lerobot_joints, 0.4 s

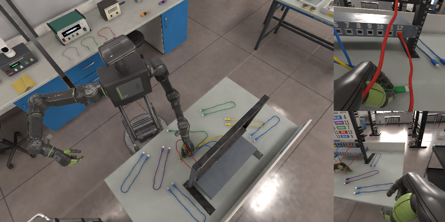R joints 85 108 -82 103 138 -65 -11, 329 -421 287, -12 63 -77, 98 18 0, 14, tips 15 26 124, 15 67 125, 6 44 74, -10 40 66, -22 39 60. L joints 7 13 -11 99 15 -50 54, 538 150 14, 31 -58 -76, -89 -45 -1, 0, tips 16 -39 125, 16 -57 126, 6 -44 74, -10 -40 66, -21 -39 60. Torso joints 450. Base. Camera 860 -54 1322, -47 17 -87, 44 90 -6
{"right_j1.pos": 84.5, "right_j2.pos": 107.9, "right_j3.pos": -82.4, "right_j4.pos": 102.9, "right_j5.pos": 137.9, "right_j6.pos": -64.9, "right_j7.pos": -11.4, "right_grip.pos": 15, "right_thumb_x.pos": 14.8, "right_thumb_y.pos": 26.4, "right_thumb_z.pos": 124.0, "right_index_x.pos": 15.3, "right_index_y.pos": 67.1, "right_index_z.pos": 124.9, "right_middle_x.pos": 6.2, "right_middle_y.pos": 43.9, "right_middle_z.pos": 74.1, "right_ring_x.pos": -10.0, "right_ring_y.pos": 40.2, "right_ring_z.pos": 65.9, "right_little_x.pos": -21.5, "right_little_y.pos": 38.8, "right_little_z.pos": 59.9, "left_j1.pos": 7.2, "left_j2.pos": 13.3, "left_j3.pos": -11.2, "left_j4.pos": 98.7, "left_j5.pos": 15.2, "left_j6.pos": -49.6, "left_j7.pos": 54.0, "left_grip.pos": 0, "left_thumb_x.pos": 16.4, "left_thumb_y.pos": -38.6, "left_thumb_z.pos": 124.5, "left_index_x.pos": 15.9, "left_index_y.pos": -57.1, "left_index_z.pos": 125.8, "left_middle_x.pos": 6.3, "left_middle_y.pos": -43.6, "left_middle_z.pos": 74.3, "left_ring_x.pos": -9.8, "left_ring_y.pos": -40.3, "left_ring_z.pos": 66.4, "left_little_x.pos": -21.0, "left_little_y.pos": -39.2, "left_little_z.pos": 59.9, "t1.pos": 449.8, "forward.pos": 0.0, "left.pos": 0.0, "turn_left.pos": 0.0}

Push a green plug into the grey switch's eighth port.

{"right_j1.pos": 84.5, "right_j2.pos": 107.9, "right_j3.pos": -82.4, "right_j4.pos": 102.9, "right_j5.pos": 137.8, "right_j6.pos": -64.9, "right_j7.pos": -11.3, "right_grip.pos": 15, "right_thumb_x.pos": 14.9, "right_thumb_y.pos": 26.8, "right_thumb_z.pos": 124.0, "right_index_x.pos": 14.7, "right_index_y.pos": 67.2, "right_index_z.pos": 124.8, "right_middle_x.pos": 6.2, "right_middle_y.pos": 43.7, "right_middle_z.pos": 73.5, "right_ring_x.pos": -10.1, "right_ring_y.pos": 40.2, "right_ring_z.pos": 65.7, "right_little_x.pos": -21.3, "right_little_y.pos": 38.8, "right_little_z.pos": 60.0, "left_j1.pos": 7.3, "left_j2.pos": 13.1, "left_j3.pos": -11.3, "left_j4.pos": 98.6, "left_j5.pos": 14.8, "left_j6.pos": -50.0, "left_j7.pos": 54.0, "left_grip.pos": 0, "left_thumb_x.pos": 14.0, "left_thumb_y.pos": -37.1, "left_thumb_z.pos": 124.7, "left_index_x.pos": 15.9, "left_index_y.pos": -55.1, "left_index_z.pos": 124.8, "left_middle_x.pos": 5.7, "left_middle_y.pos": -43.5, "left_middle_z.pos": 74.0, "left_ring_x.pos": -10.5, "left_ring_y.pos": -40.4, "left_ring_z.pos": 66.1, "left_little_x.pos": -21.4, "left_little_y.pos": -39.6, "left_little_z.pos": 59.1, "t1.pos": 449.7, "forward.pos": 0.0, "left.pos": 0.2, "turn_left.pos": 0.0}
